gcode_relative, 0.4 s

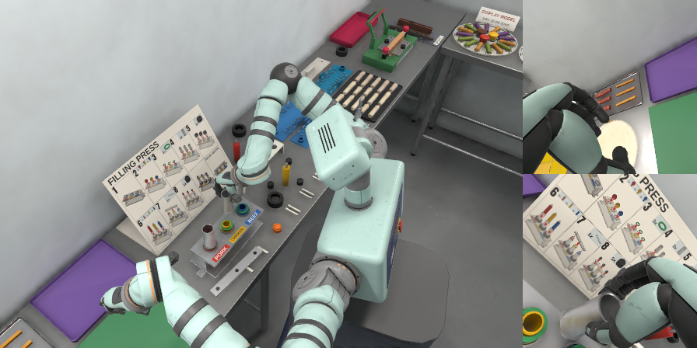R 444 -17 188, 0 -1 -100, 97 -26 0, 27, tips 13 19 104, 20 58 105, 6 59 105. L 452 440 334, 0 0 -100, -97 -26 0, 21, tips 14 -16 90, 14 -62 92, 5 -37 63. Base. Camera 59 691 1181, 24 -62 -75, -93 -36 0

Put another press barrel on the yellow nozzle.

T1 G91 G1 X-12.5 Y38.0 Z-4.8 A0.0 B0.0 C0.0 S11.8
T2 G91 G1 X0.0 Y0.0 Z0.0 A0.0 B0.0 C0.0 S20.6
